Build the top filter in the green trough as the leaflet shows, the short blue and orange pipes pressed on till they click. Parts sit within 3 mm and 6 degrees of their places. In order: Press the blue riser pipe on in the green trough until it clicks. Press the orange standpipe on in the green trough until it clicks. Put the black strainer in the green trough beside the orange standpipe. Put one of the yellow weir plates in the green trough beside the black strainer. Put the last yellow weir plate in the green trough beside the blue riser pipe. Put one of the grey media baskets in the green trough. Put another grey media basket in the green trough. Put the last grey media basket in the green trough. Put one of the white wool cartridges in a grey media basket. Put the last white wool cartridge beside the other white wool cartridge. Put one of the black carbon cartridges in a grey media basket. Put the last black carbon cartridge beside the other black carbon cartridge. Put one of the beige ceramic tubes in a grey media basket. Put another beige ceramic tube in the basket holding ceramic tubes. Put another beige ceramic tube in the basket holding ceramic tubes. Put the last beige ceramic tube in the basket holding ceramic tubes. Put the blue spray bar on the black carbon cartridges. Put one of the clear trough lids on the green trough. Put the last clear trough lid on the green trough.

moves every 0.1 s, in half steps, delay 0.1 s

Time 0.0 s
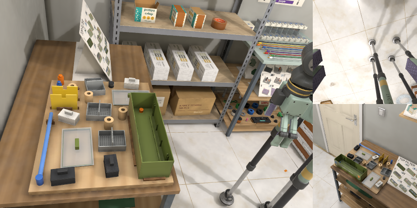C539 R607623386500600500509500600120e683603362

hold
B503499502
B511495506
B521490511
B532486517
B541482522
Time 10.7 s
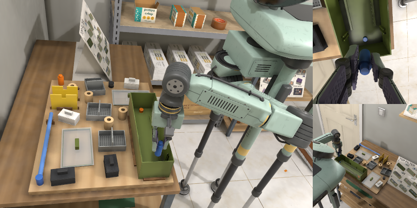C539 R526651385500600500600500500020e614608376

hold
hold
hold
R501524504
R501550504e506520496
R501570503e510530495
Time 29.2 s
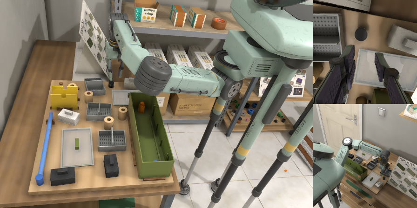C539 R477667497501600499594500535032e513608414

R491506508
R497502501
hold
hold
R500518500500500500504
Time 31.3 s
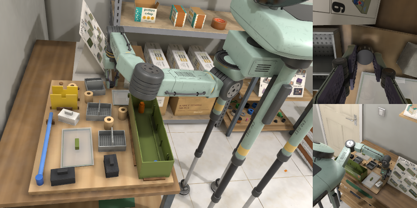C539 R475682500500600500594500535025e509615416

R503462497
R516440484
R534428467e532460466
R551428447e548456448
R563440436e558468437
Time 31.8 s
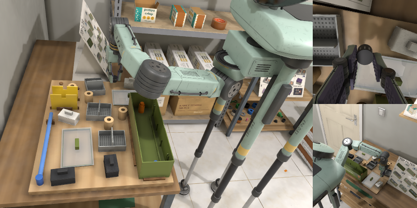C539 R480668495499600500594501535025e513609412

R568454432e564478432
R570460426
R570464426
R573468425
R573472425e585500439
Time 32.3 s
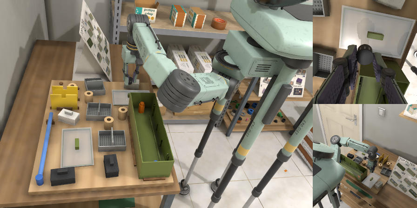C539 R498656475499600501594501535025e531604394

R569480430e585502445
R556492444
R534506465
R517514480
R507516492
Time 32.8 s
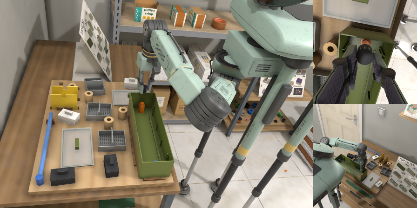C539 R512654461499600500594500535025e551606380

R503512499
R499510502
hold
R500502500
hold
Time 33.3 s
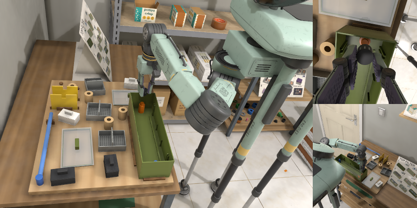C539 R513656460500600500594500535025e551608379

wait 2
R500522500
R500544500
R500552500
R500544500e501512496
R500534500e501508498
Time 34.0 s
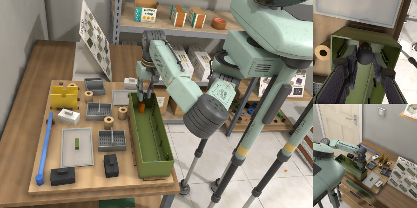C539 R513664460500600500594500535025e551612379

R501524498
R500520500
R500518500
R500510500
R500504500
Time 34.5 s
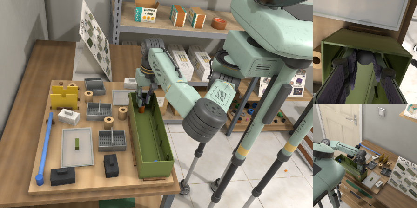C539 R513671460500600500594500535025e550614378

hold
hold
R500504500500500500510
R500504500500500500507
hold
hold
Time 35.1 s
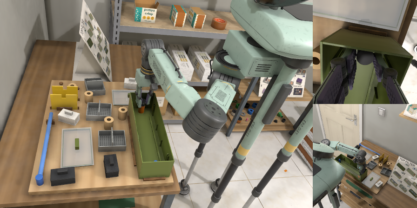C539 R513671460500600500594500535031e550614378

R500486500
R500462500
R498436499500498500500
R494416498500496500500e505458512
R482412498500488500500e501450515
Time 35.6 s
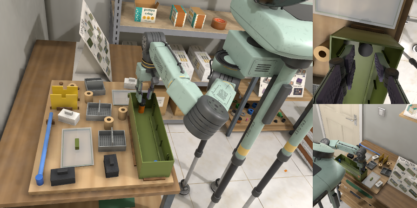C539 R513661460500600500593500536032e551612378

R463428497500474500500e496452520
R447452496501466498500
R439472493501464498500
R437488494500462500500
R435498494497462501500e479478520
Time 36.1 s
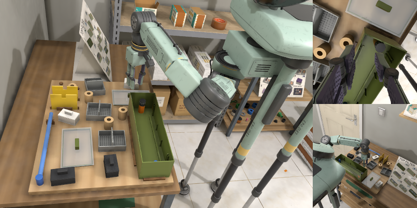C539 R500647459500600501581499559032e549601383

R433502493499462502500e478480522
R435506492499464502500e477486520
R435510492499462502500e467504519
R437512494500464500500e460526512
R435514494500462500500e462524515
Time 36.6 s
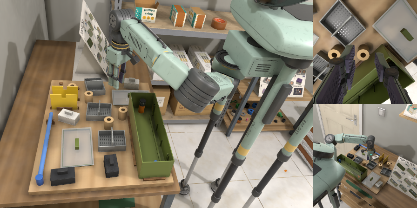C539 R483648457500600500555500583032e542598389

R435514494499464502500e469508519
R437514494499462502500e472500522
R437514494499464502500e471498524
R435514492499464502500e471500524
R437512492499464502500e471502524
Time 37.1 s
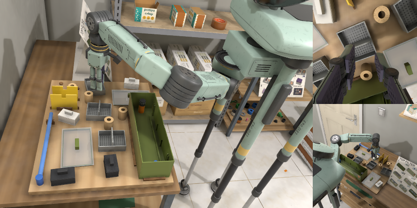C539 R465652456501600500524500597032e532601395

R437512494499462502500e471504526
R437514494499462502500e470506528
R433514493499466502500e467508531
R428514494499470502500e463512536
R435514494499478502500e466514535
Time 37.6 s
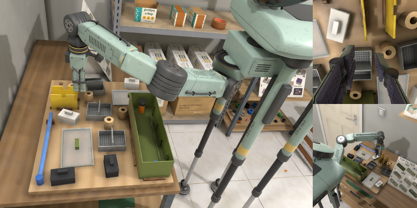C539 R448655454501600500490500600032e523602403

R451512495499488502500e474512527
R472506497e487506515
hold
R498500499
hold
